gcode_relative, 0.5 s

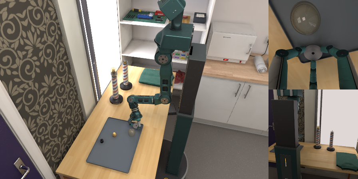R 243 65 28, 0 0 -100, 69 -72 0, 50, tips 0 -34 152, 29 17 152, -29 17 152. Base. Camera -56 1059 1271, 23 -73 -64, -96 -29 -1

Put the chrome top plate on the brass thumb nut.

G91 G1 X0.4 Y14.9 Z-0.8 A0.0 B0.0 C0.0 S54.0
M100 (thumb) 0.0 -3.8 1.8
M100 (index) 5.5 3.2 1.8
M100 (middle) -5.5 3.2 1.8
